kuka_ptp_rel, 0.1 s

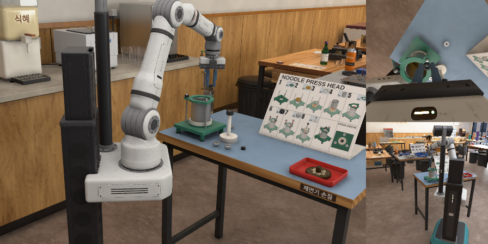R joints -52 19 93 0 68 -35, 381 411 222, -1 0 -100, 100 -5 -1, 19. Torso joints 392. Base. Camera 49 -1415 656, 11 94 -32, 99 -11 3

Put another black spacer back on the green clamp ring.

PTP_REL {A1 0.00, A2 0.33, A3 0.76, A4 0.00, A5 -1.09, A6 0.00}
GRIP(0.0)
